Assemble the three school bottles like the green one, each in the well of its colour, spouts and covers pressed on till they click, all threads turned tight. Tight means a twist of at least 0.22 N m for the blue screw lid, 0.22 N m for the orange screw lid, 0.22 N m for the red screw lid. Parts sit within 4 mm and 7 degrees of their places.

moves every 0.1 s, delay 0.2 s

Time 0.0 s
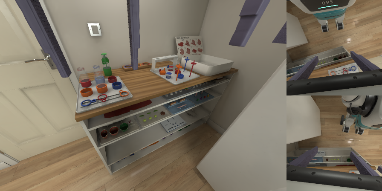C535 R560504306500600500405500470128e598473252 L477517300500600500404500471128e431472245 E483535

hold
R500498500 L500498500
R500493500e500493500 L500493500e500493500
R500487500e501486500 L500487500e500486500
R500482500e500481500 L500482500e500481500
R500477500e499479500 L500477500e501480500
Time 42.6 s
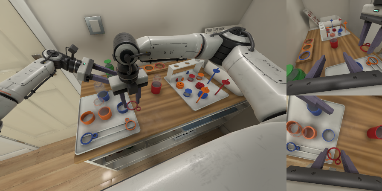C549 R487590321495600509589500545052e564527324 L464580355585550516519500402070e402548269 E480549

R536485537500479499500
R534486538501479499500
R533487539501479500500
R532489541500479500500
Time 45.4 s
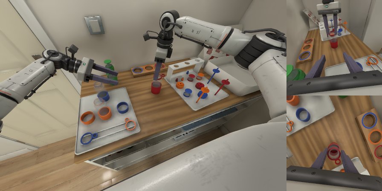C549 R518587367491600502526500597052e583529320 L464581355585550516519500402070e401548269 E480549

R500506500
R500502500501500500500
hold
hold
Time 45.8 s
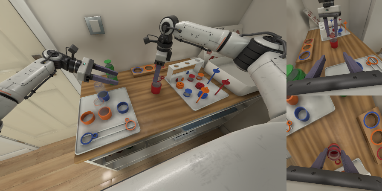C549 R518590367490600502526501597052e584531320 L464581355585550516519500402070e402548269 E480549

R500500500500500500514
hold
hold
hold
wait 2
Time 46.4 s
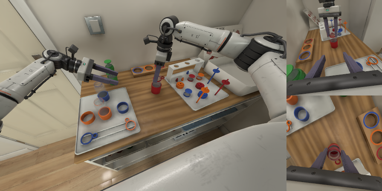C549 R518590367490599503526500597066e584531320 L464581355585550516519500402070e402548269 E480549

R501498500 L501499500
R503488500 L505491500501498498500
R509478499500500501500 L513483501501495497500
R526474497 L526485502501492496500
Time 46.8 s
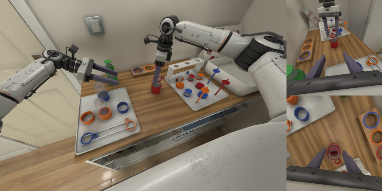C549 R519588367490599503526500597066e585530319 L465579355585549518520500402070e401548268 E480549

R544475496500500501460 L539490503502491494500
R557480494500500502460 L546498502502490493500
R562484493500499502460 L547504500502490493500
R563487493500499501500 L544508497503490494500
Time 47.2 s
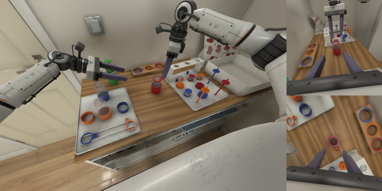C549 R536577365488599503526500597066e598527313 L480575356586542530533500406070e398552265 E480549

R564490493500500501466 L537510495503491494500
R564492493500500501500 L519508492502493495500
R564494493500500501500 L502506490501495497500
R564496493500500501500 L496503493501498498500
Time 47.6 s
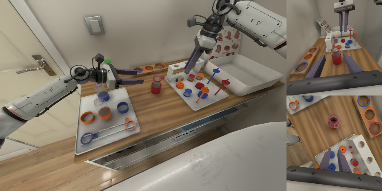C549 R565572362485599504525500597026e614529299 L496578354584533543546500411070e397558263 E480549

R564498494500500501500
R565501494500500501500
R564503494500500501500 L500500500
R559507493500500501500
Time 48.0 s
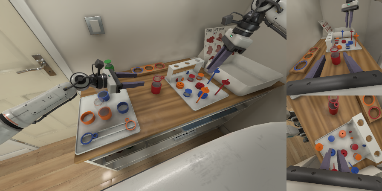C549 R590571359483598504525500597022e622530290 L495579352584531545547500412070e395559260 E480549

R552511494
R538514497501500500500
R522514498
R510509499
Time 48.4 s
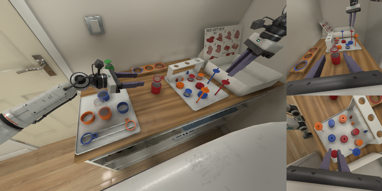C549 R615575356481598505525500597022e626531282 L495579352584531545547500412070e395559260 E480549

hold
hold
hold
R498507500
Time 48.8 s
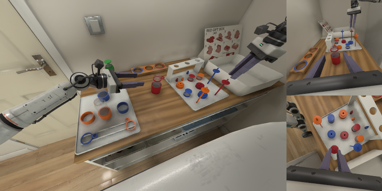C549 R619578356481598505525500597022e627531280 L495579352584531545547500412070e395559260 E480549

R497514500
R499516501
R500514501
R500512500
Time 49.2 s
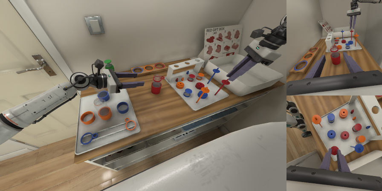C549 R618582356481598505525500597022e628532279 L495579352584531545547500412070e395559260 E480549

R499509500
R500505499
hold
hold
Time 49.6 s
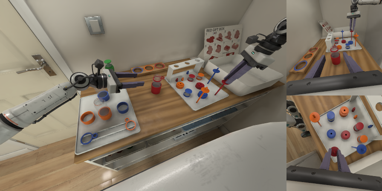C549 R618587356481598505525500597022e628532278 L495579352584531545547500412070e395559260 E480549

R500499501500500500485
hold
R500500500
hold
hold
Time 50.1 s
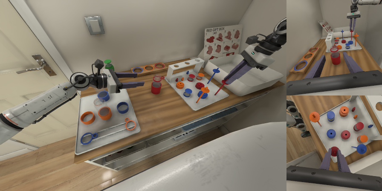C549 R619587356481598505525500597022e628532278 L495579352584531545547500412070e395559260 E480549

hold
hold
R500500500500500500497
hold
hold
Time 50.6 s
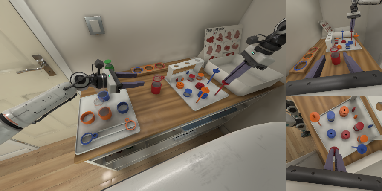C549 R619587356481598505525500597007e628532278 L495579352584531545547500412070e395559260 E480549

R498489500
R494478501500501500500
R481471502500504500500 L500500500
R467468503500506500500
R456469505499506500500
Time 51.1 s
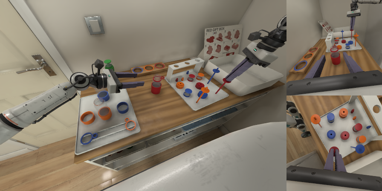C549 R616580356481598506527500596006e627531280 L495579352584531545547500412070e395559260 E480549

R449472506499506500500
R446475506500506500500e488492518
R445476505500506501500e486489521
R444478505500506501500e483489524
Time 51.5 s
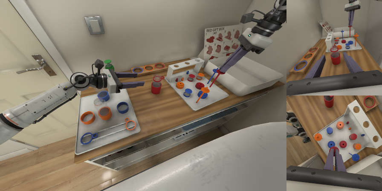C549 R599569358482598507535500594006e624530285 L495579352584531545547500412070e395559260 E480549

R444480506500505500500
R443481506500504500500
R443482506500504501500
R443484506500503501500
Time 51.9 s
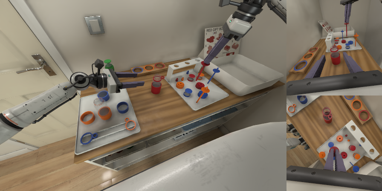C549 R571557361483598509543500590006e614524299 L495579352584531545547500412070e395559260 E480549

R442485506500503501500
R441487506
R442490506500502500500
R447496506
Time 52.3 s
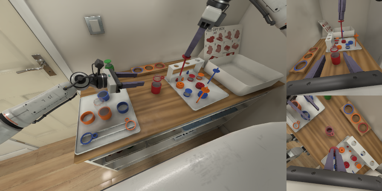C549 R545550364483598509548500588006e599519311 L495579352584531545547500412070e395559260 E480549

R454502505e470492513
R470509503
R485513501
R495510501
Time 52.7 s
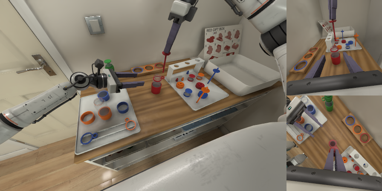C549 R523549366483598509549500587006e586516317 L495579352584531545547500412070e395559260 E480549

hold
R500500500
hold
hold
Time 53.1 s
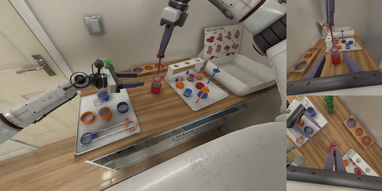C549 R520552367483598509549500587006e585517317 L495579352584531545547500412070e395559260 E480549

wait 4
R500506499
R499512499
R500519499499500499500
R500525500498500497500
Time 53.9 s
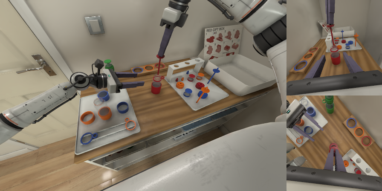C549 R520553366483598509549500587006e586518317 L495579352584531545547500412070e395559260 E480549

R500531500497500494500
R500533500496500493500
R501534500496500493500
R501533500496500494500
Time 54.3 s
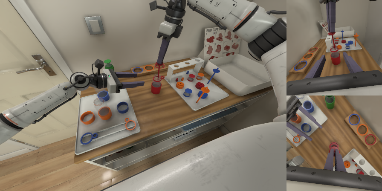C549 R520566366489599506549500587006e584522319 L495579352584531545547500412070e395559260 E480549

R501526500497500495500
R500518500498500495500
R500511500
R500506500
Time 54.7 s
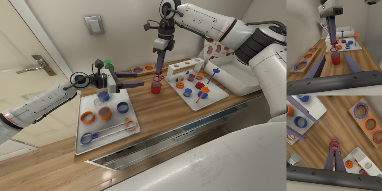C549 R521579366498600500549501587006e580526321 L495579352584531545547500412070e395559260 E480549

R500503500
R498501501
R497500501
R497501501500500501500
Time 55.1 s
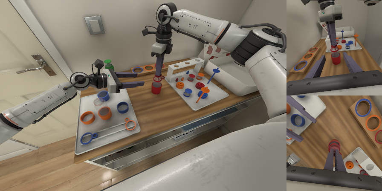C549 R521582366500600500549500587007e579527321 L495579352584531545547500412070e395559260 E480549

R499502501502500505500
R501503500505500509500
R502503499506500511500
R502503499506500511500
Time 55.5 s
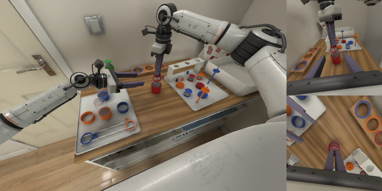C549 R520582367495600502549501587007e584528320 L495579352584531545547500412070e395559260 E480549

hold
R500501500501500502500
hold
hold
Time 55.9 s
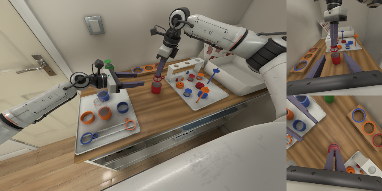C549 R520583366483598509549500587007e591530317 L495579352584531545547500412070e395559261 E480549

R500501500499500500513
hold
R499501500500500500500
hold
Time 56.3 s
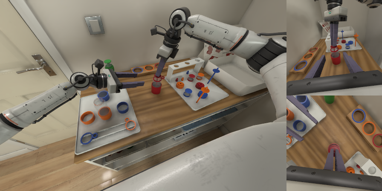C549 R520583366483598509549501587007e592530316 L495579352584531545547500412070e395559261 E480549

hold
hold
R501498500
R501487500
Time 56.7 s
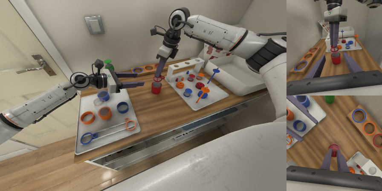C549 R520583366483598509549501587020e592530316 L495579352584531545547500412070e395559260 E480549

R503477500500499500500
R514477501500492499500
R528483503499486498540
R538493504499483498540
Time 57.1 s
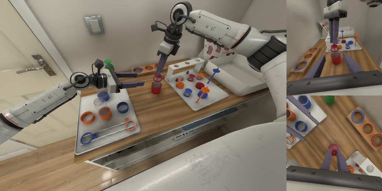C549 R521578366482598509549501587020e591529316 L495579352584531545547500412070e395559260 E480549

R542501505499482497540
R542507505499482497540
R541509504499482497521e515500490
R542511504500482497500
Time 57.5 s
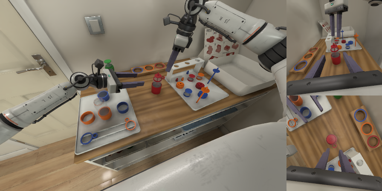C549 R538574368485599503522501597058e599528312 L495579352584531545547500412070e395559260 E480549

R542512505500482497500
R542514505500482497500
R541515505501482497500
R541516505501482497500
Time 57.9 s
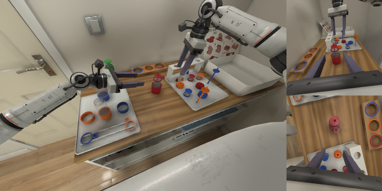C549 R557579370488599499495501600068e604529308 L495579352584531545547500412070e395559260 E480549

R540516505501482497500
R539517505501482497500
R539519505501482497500
R538520505502482497500
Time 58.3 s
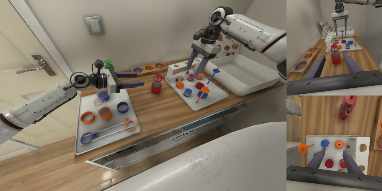C549 R575586372493600497467500595068e609531305 L495579352584531545547500412070e395559260 E480549

R538521506502482497500
R534523505502482497500
R530525504502483497500
R521522503501487498500
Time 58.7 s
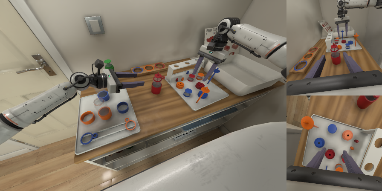C549 R590594374497600498445500584068e611533303 L495579352584531545547500412070e395559260 E480549

R512517502501491499500
R504509501
hold
hold
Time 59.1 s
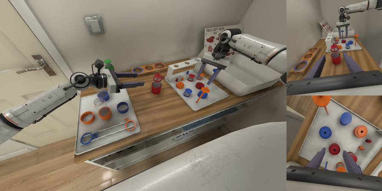C549 R601605375500600500429500570068e612536301 L495579352584531545547500412070e395559260 E480549

R500500500
R500501500
R500509500
R499516500
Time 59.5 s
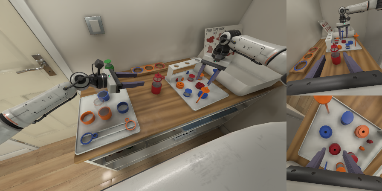C549 R600605376500600500429500570068e612536301 L495579352584531545547500412070e395559260 E480549

R499520500500499500500
R499519500
R499516500
R499511500
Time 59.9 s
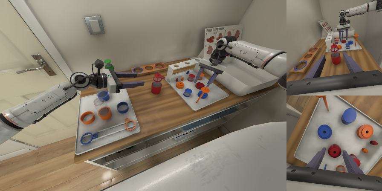C549 R600612375500600500428500570068e612538302 L495579352584531545547500412070e395559260 E480549

R500506500
hold
hold
R500500500500500500480
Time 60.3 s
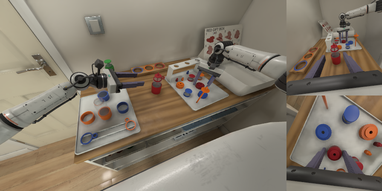C549 R600616376500600500428500570068e611539302 L495579352584531545547500412070e395559260 E480549

hold
hold
hold
R500500500500500500494
hold
R500500500500500500493
R500500500500500500504
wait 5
R499488500500499500500
R496477500500496500500
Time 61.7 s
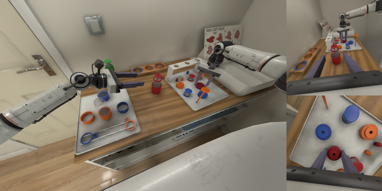C549 R600616376500600500428500570052e611539302 L495579352584531545547500412070e395559260 E480549

R486471498500490500500
R476470497500485500500e500488501
R470471496500483500500
R466474495499482500500
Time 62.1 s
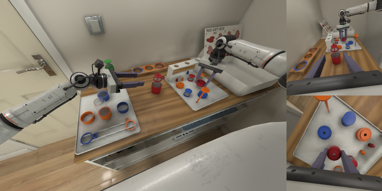C549 R596606375500600500421500562052e612535302 L495579352584531545547500412070e395559260 E480549

R464477495499482500500
R463477496500482500500
R462479495500482500500
R462480495499482501500 L501501500500499500500
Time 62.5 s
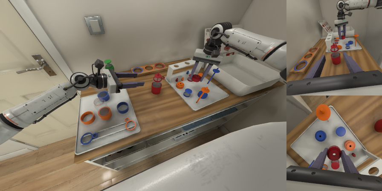C549 R581594373501600500407500538052e609532305 L495579352584531545547500412070e395559260 E480549

R461481496499482501500 L508506503500498501500
R461481496500482500500 L516512507499496501500
R461483495500482500500 L526519509499494502500
R461483495500483500500 L532525511499493502500
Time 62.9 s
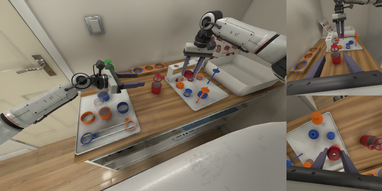C549 R563585371500600500401500510052e603530310 L497581353582532547549500413070e397559262 E480549

R460484495500483500500 L534524516499492502500
R460486495500482500500 L532521521498493502500
R459487495500482501500 L529516522499496502500
R459489495499482501500e473491512 L526513521500498501500
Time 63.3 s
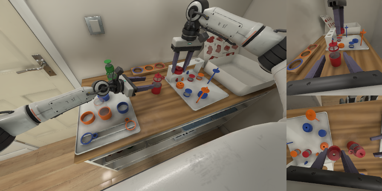C549 R548579369501600500401501486052e596528314 L510590358577535553557500418070e405554270 E480549

R460493495500483500500e473493511 L520511517
R462497496500484500500e476496508 L515509513
R472504497500487500500 L508505508
R483509498500491501500
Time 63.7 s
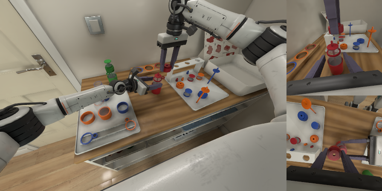C549 R529574367500600500409500460052e584525319 L521596367575536556560500420070e420556276 E480549

R493507499500496501500
R498502500
hold
hold
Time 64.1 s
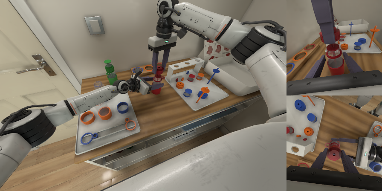C549 R521576366500600500415500447052e579525321 L524597369574536556560500420070e424559276 E480549

R500503499 L501500499500500500493
R501507499
R501511499
R500513500
R500512501
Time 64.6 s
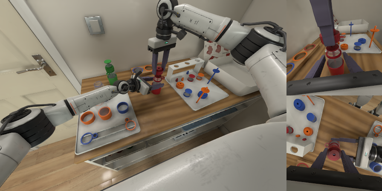C549 R521578366500600500415500447052e579526321 L524597368574536556560500420070e423558276 E480549

R500511500 L500500500500500500487
R501510500
R500509500
R500508500
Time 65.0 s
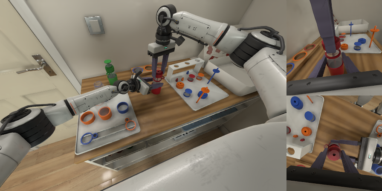C549 R521583366500600500415500447052e580529321 L524597368574536556560500420057e423558276 E480549

R500507500
L500500500500500500490
hold
hold
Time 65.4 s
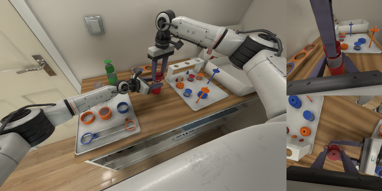C549 R521587366500600500415500447052e580530321 L524598368574536556560500420057e423558277 E480549

R500503500500521500500
R500503500500543500500
R500503500500550500500
R500503500500550500500
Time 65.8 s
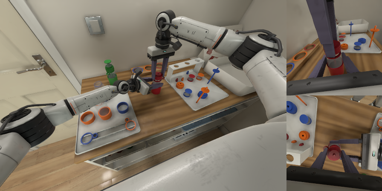C549 R521587366500600500406500467052e580530321 L524597368574537556560500420057e423558277 E480549

R500503500500551500500
R501503500500551500500
R501503500500551500500
R501503500500551500500
